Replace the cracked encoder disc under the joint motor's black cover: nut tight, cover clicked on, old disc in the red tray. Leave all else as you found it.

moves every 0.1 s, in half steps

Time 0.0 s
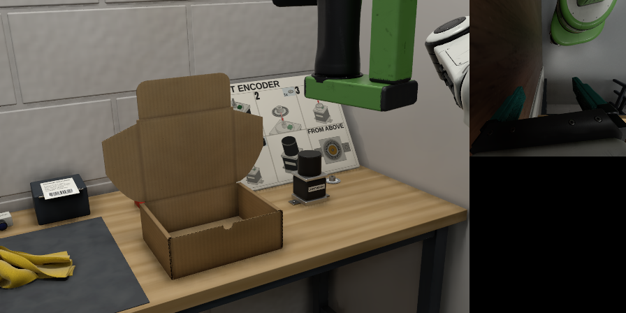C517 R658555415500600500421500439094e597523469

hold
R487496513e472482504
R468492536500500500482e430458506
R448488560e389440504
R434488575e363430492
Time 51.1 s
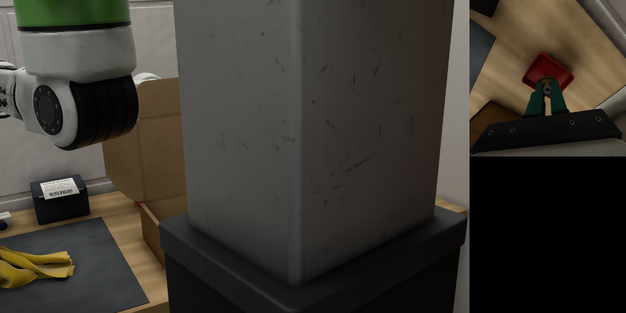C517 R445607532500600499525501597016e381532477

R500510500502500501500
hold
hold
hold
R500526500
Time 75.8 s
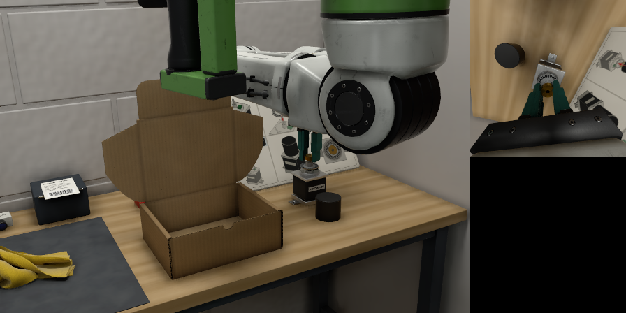C517 R540594533500600500419500558023e485526468

R502494501500494500500
R502494501500486500500
R500496500500450500500
R498500499500410500500e498506499
R499502497500390500500
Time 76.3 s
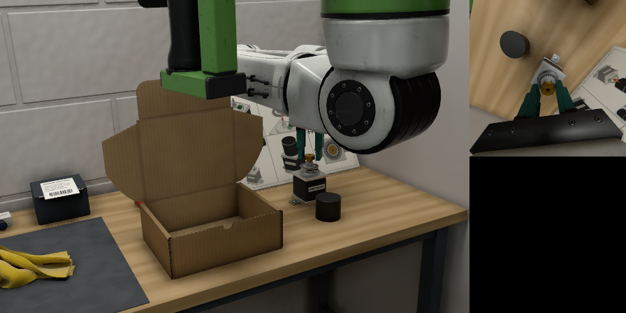C517 R540593533500600500403500526033e485526468

R499502497500386500500
R500500500500386500500
R500500500500386500500
R500500500500388500500
R500500500500388500500e498506499
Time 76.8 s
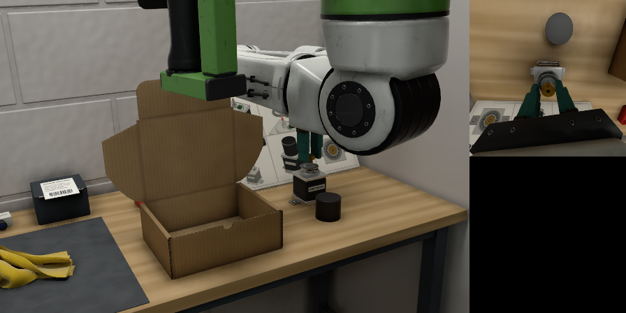C517 R540593533500600500428500431033e485526468

R500502500500386500500
R501502498500386500500
R501502498500386500500
R500500500500386500500
R500500500500386500500
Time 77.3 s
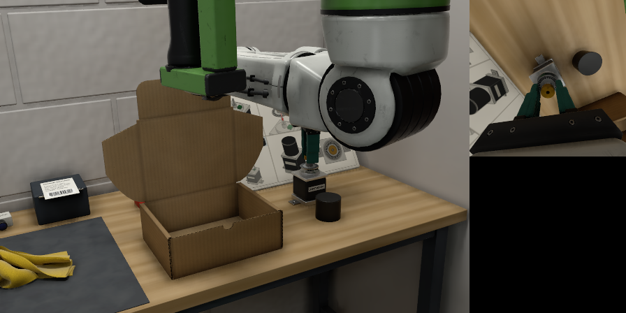C517 R540594533500600500523500403033e485526468

R500498500500388500500
R500498500500388500500
R500500500500386500500
R501500498500386500500
R501500498500386500500
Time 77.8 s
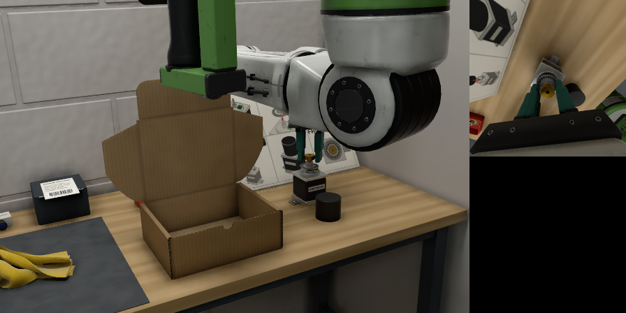C517 R540594533500600500595500469033e485526468

R500498500500386500500e498506499
R500498500500386500500
R500500500500386500500
R500500500499388502500
R500498500499388502500
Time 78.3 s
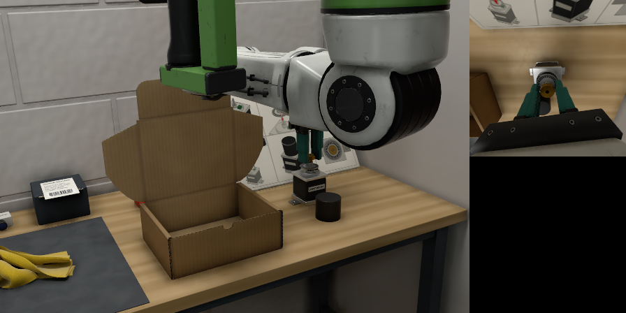C517 R540594533500600500575500566033e485526468

R500498500502386501500
R498500499502386501500
R500500500500394500482
R503500499500430500500
R501498498500476500500
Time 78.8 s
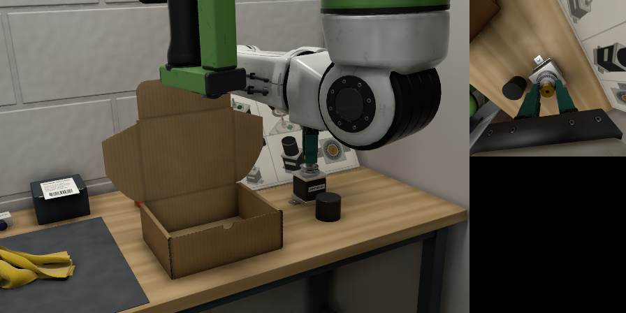C517 R540594533500600500494500600033e485525468

R500498500500536500500
R500500500500586500500
R500500500500610500500
R500500500500614500500
R500500500500614500500e498510499
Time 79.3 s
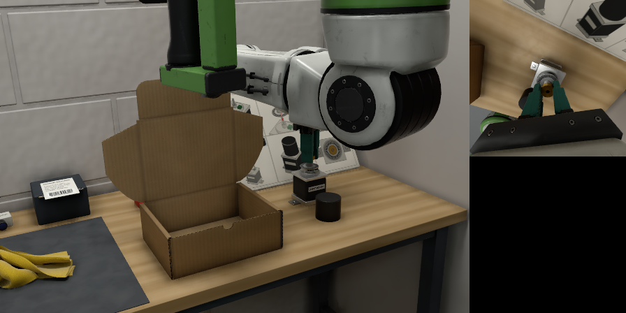C517 R540594533500600500559500581023e484525468

R500500500500614500500
R500500500500614500500
R502500501500616500500
R502500501500616500500
R502500501500614500500
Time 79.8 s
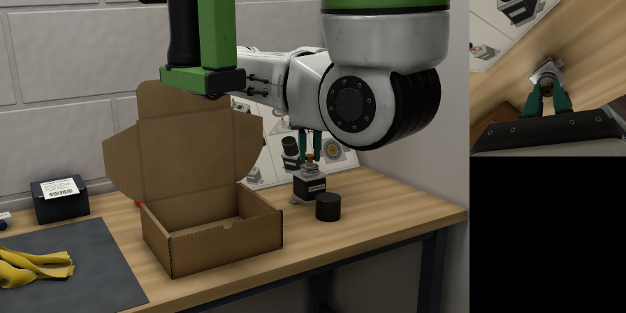C517 R540594533500600500599500490023e484526468

R502500501500614500500
R502500501500614500500
R502500501500614500500
R502500501500614500500
R502500501500616500500
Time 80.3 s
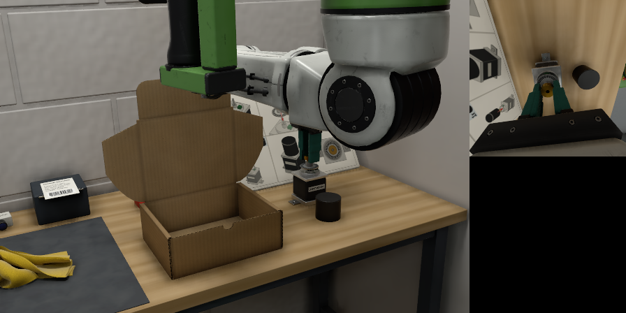C517 R540594533500600500542500409023e484526468

R502500501500616500500e500508500
R503500499500614500500
R503500499500614500500
R503500499498614499500
R503500499498614499500
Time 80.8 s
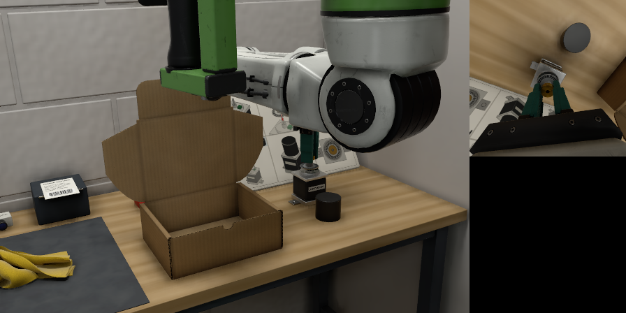C517 R540594533500600500443500418023e484526468

R503500499500614500500
R503500499500616500500
R503500499500616500500
R503500499500614500500
R501500498500614500500
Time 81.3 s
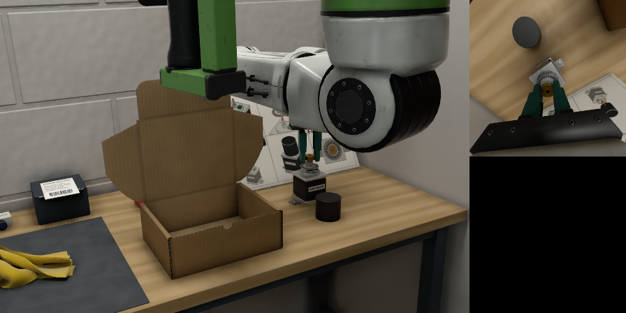C517 R540594533500600500400500507023e484526468

R501500498500608500510
R501500498500572500500
R501500498500532500500
hold
R501500498500502500500
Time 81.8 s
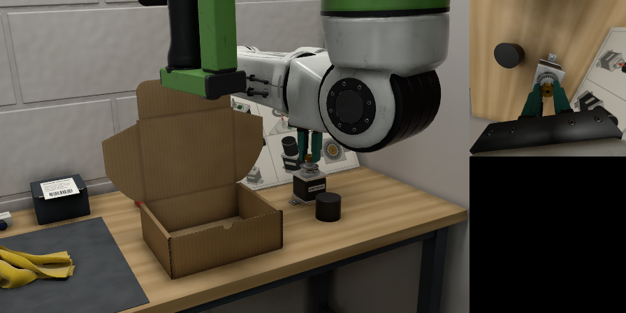C517 R540594533500600500419500558028e484526468

hold
hold
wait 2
R500498500500454500500e500504500
R500498500500408500500
R500500500500386500500
